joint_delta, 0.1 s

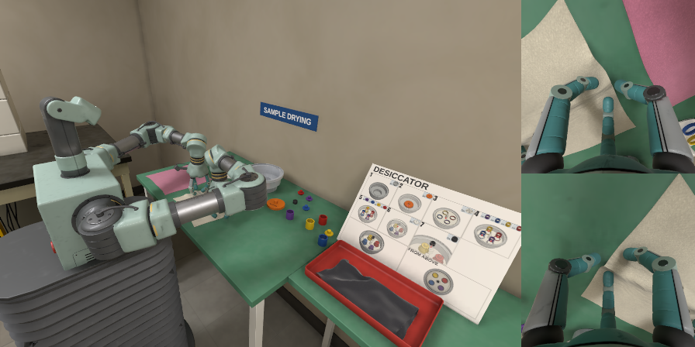R joints 97 21 -92 106 -124 120 136, 448 -81 18, -1 -14 -99, 5 99 -14, 35, tips 0 -21 146, 30 16 147, -18 11 146. L joints 97 33 -92 109 -127 120 123, 460 156 18, 1 13 -99, 5 99 14, 28, tips 0 20 147, 22 -12 148, -18 -10 147. Torso joints 246. Base. Camera -3 -817 616, 59 68 -44, 76 -65 3

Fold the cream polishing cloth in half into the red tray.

R499496497497496499502493t500504499i494498499m505497498 L499497498499496499502495t500497500i495503497m503501498 B500500500
